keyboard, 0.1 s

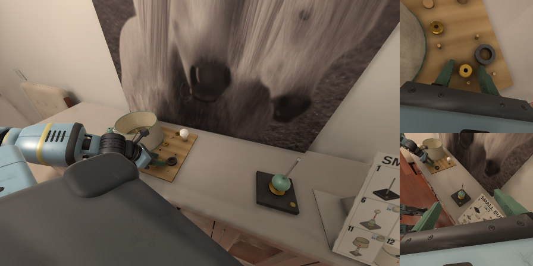R 415 39 22, -40 56 73, 71 -31 63, 110. L -182 478 375, 45 80 39, 66 0 -76, 49. Base. Head 35 41. Camera 506, 0 65 76, 100 0 0

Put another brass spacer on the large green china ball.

L> f3
